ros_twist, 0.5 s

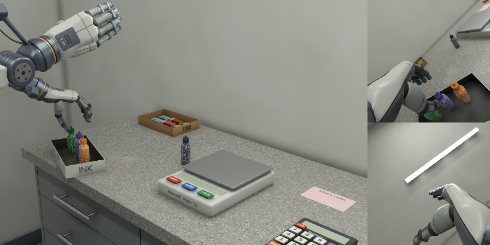R 398 -54 485, 9 99 7, 90 -11 42, 96, tips 15 -12 123, 21 106 124, 4 106 125, -13 107 122, -28 104 102. L 276 286 130, 28 13 -95, -85 -42 -31, 52, tips 15 -13 124, 21 -80 125, 3 -80 125, -13 -81 121, -28 -83 109. Camera 604 -1064 595, 0 95 -32, 100 0 1

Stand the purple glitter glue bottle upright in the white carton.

right_twist: {linear: {x: 0.000, y: 0.000, z: 0.000}, angular: {x: 0.00, y: 0.00, z: 0.00}}
right_gripper: {position: 0.096}
right_thumb: {thumb_x: 0.000, thumb_y: 0.000, thumb_z: 0.000}
right_index: {index_x: 0.000, index_y: 0.000, index_z: 0.000}
right_middle: {middle_x: 0.000, middle_y: 0.000, middle_z: 0.000}
right_ring: {ring_x: 0.000, ring_y: 0.000, ring_z: 0.000}
right_little: {little_x: 0.000, little_y: 0.000, little_z: 0.000}
left_twist: {linear: {x: -0.001, y: -0.001, z: 0.084}, angular: {x: -0.01, y: 0.02, z: 0.00}}
left_gripper: {position: 0.053}
left_thumb: {thumb_x: 0.000, thumb_y: 0.000, thumb_z: 0.000}
left_index: {index_x: 0.000, index_y: 0.000, index_z: 0.000}
left_middle: {middle_x: 0.000, middle_y: 0.000, middle_z: 0.000}
left_ring: {ring_x: 0.000, ring_y: 0.000, ring_z: 0.000}
left_little: {little_x: 0.000, little_y: 0.000, little_z: 0.000}
